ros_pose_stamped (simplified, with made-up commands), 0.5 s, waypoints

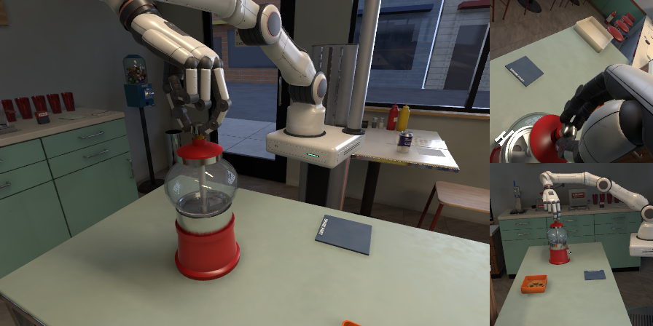R 692 99 327, 0 0 -100, -45 90 0, 22, tips 22 44 176, 34 88 178, 9 88 177, -14 57 92, -30 55 83. Base. Camera 1019 505 450, -70 -61 -38, -65 76 -1
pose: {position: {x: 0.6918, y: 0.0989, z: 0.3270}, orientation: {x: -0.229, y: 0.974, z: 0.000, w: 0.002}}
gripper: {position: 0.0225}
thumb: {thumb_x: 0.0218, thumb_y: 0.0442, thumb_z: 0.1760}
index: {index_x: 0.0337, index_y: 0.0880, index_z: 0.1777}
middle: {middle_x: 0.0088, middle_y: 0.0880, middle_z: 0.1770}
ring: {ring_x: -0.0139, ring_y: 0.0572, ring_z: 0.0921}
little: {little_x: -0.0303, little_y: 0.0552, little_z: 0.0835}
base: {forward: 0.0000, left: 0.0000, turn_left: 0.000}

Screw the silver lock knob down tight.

pose: {position: {x: 0.6900, y: 0.0988, z: 0.3277}, orientation: {x: -0.037, y: 0.999, z: 0.001, w: 0.003}}
gripper: {position: 0.0059}
thumb: {thumb_x: 0.0262, thumb_y: 0.0811, thumb_z: 0.1618}
index: {index_x: 0.0303, index_y: 0.0682, index_z: 0.1714}
middle: {middle_x: 0.0080, middle_y: 0.0715, middle_z: 0.1706}
ring: {ring_x: -0.0138, ring_y: 0.0581, ring_z: 0.0840}
little: {little_x: -0.0298, little_y: 0.0573, little_z: 0.0764}
